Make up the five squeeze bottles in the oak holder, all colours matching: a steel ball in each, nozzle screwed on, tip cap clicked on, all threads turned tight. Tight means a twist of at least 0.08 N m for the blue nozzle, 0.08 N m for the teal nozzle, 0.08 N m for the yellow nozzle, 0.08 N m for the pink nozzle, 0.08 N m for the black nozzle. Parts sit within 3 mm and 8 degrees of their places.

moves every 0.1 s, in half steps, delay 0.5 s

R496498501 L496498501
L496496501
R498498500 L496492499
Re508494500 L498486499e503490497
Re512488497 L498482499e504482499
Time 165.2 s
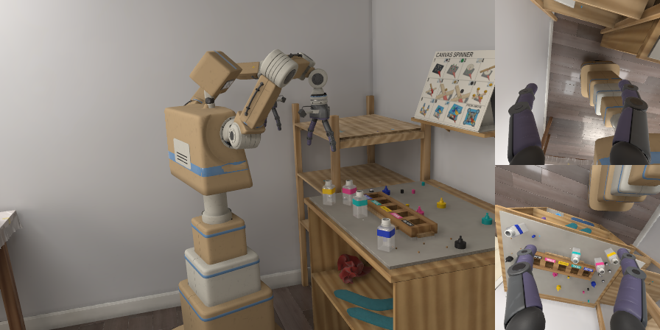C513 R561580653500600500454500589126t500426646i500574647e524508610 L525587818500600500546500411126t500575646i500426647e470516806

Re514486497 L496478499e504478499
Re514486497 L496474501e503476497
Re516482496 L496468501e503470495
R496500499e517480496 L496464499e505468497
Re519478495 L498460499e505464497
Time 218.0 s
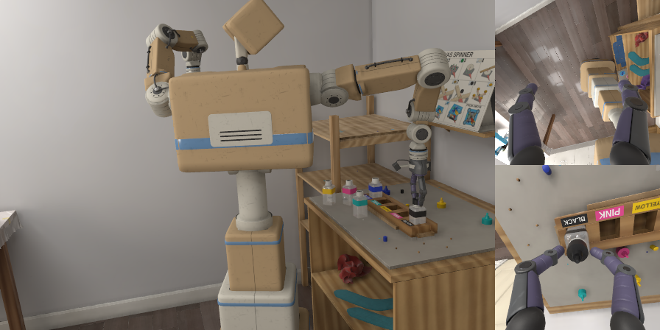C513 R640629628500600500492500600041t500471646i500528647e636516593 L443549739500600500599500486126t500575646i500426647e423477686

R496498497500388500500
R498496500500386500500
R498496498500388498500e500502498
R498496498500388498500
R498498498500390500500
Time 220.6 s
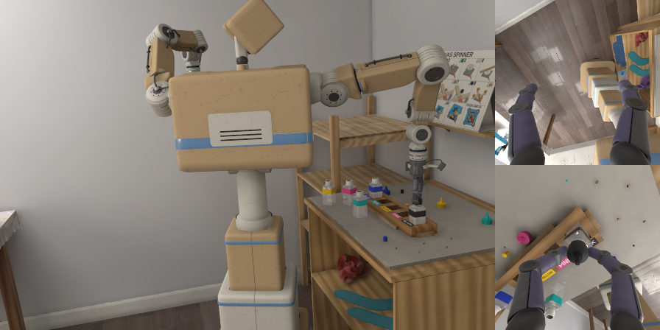C513 R640630628500600500442500419028t500478646i500522646e637513596 L443549739500600500599500486126t500575646i500426647e423477686

R498498498500614500500
R498498498500612500500
R498498498500614500500
R498498498500612500500
R498498500500614500500
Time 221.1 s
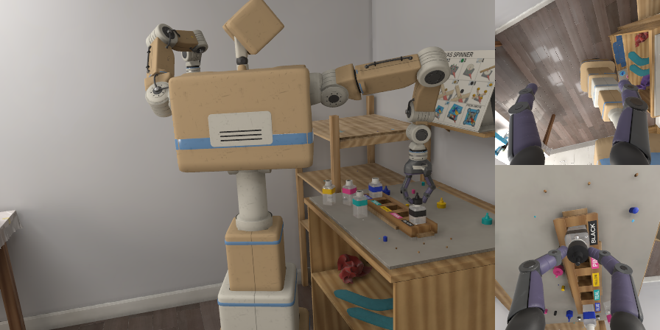C513 R640630628500600500400500508028t500478646i500522646e636515595 L443549739500600500599500486126t500575646i500426647e423477686

R498498500502612500500e499510492
R498498498502614500500
R498498498500614500500
R498498500500612500500
R498498500500612500500
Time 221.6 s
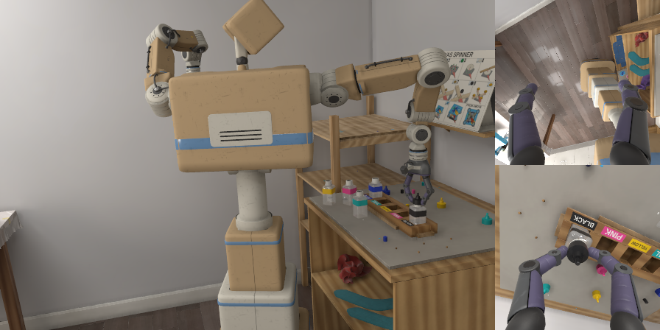C513 R640630628500600500455500589028t500478646i500522646e636515595 L443549739500600500599500486126t500575646i500426647e423477686

R498498498500612500500
R498498498500614500500
R498496498500588498500t500507498i500489497
R496496497500546498500t500500501i500499500
R496494497t500498500i500502500
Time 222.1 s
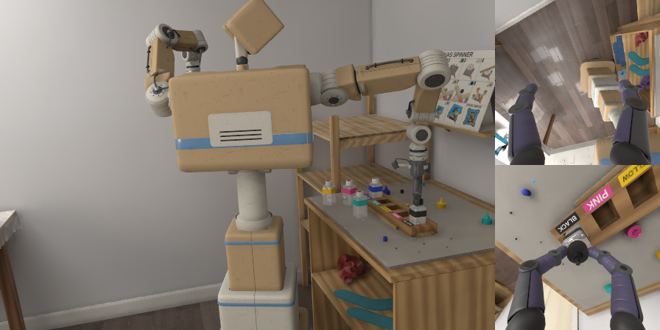C513 R640630628500600500553500585028t500478646i500522646e636517593 L443549739500600500599500486126t500575646i500426647e423477686

Rt500496500i500504500
Rt500496499i500504500
hold
R498498498
R498498498500474500500t500499500
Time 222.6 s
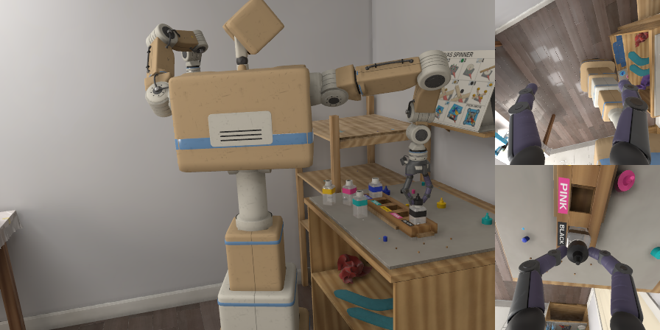C513 R640630628500600500596500528030t500476646i500523646e636517593 L443549739500600500599500486126t500575646i500426647e423477686

R498498498500430500500i500501500
R498496500500400500500t500499500
R498496500500388500500
R498496500500386500500e500504498
R496498497500386500500
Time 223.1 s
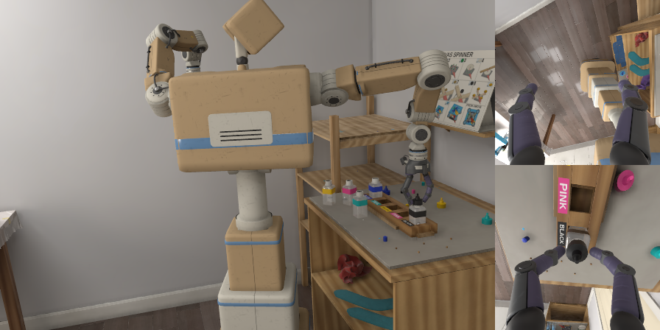C513 R640630628500600500595500530039t500472646i500527646e636517593 L443549739500600500599500486126t500575646i500426647e423477686

R498498498500386500500
R498496498500388500500
R498496500500386500500
R496496497500388500500
R496498497500384500500
